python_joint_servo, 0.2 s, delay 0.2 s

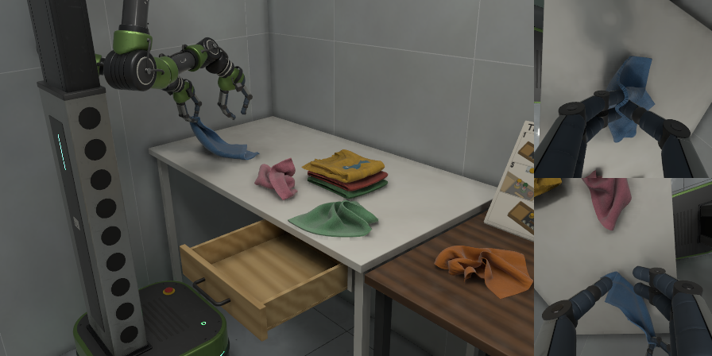R joints -26 -28 122 -30 -53 -131, 366 -129 1003, 17 7 -98, -97 19 -15, 25, tips 0 -22 146, 12 20 146, -12 20 146. L joints -28 -30 105 -60 -39 -104, 367 168 922, 34 6 -94, 92 18 34, 0, tips 0 4 141, 12 -6 144, -12 -6 144. Torso joints 835. Base. Camera -584 -1572 1479, 55 74 -38, 79 -61 -5
right.servo_j([-0.461, -0.490, 2.123, -0.519, -0.929, -2.290])
right.gripper.move(0.025)
right.move_thumb(0.000, -0.022, 0.146)
right.move_index(0.012, 0.020, 0.146)
right.move_middle(-0.012, 0.020, 0.146)
left.servo_j([-0.491, -0.523, 1.832, -1.054, -0.674, -1.809])
left.gripper.move(0.000)
left.move_thumb(0.000, 0.004, 0.141)
left.move_index(0.012, -0.006, 0.144)
left.move_middle(-0.012, -0.006, 0.144)
torso.move(0.835)
base.move(0.000, 0.000, 0.000)

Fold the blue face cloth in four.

right.servo_j([-0.471, -0.488, 2.125, -0.521, -0.938, -2.289])
right.gripper.move(0.026)
right.move_index(0.012, 0.021, 0.146)
right.move_middle(-0.012, 0.021, 0.146)
left.servo_j([-0.488, -0.530, 1.830, -1.073, -0.669, -1.794])
left.move_thumb(0.000, -0.009, 0.134)
left.move_index(0.012, 0.006, 0.138)
left.move_middle(-0.012, 0.007, 0.138)
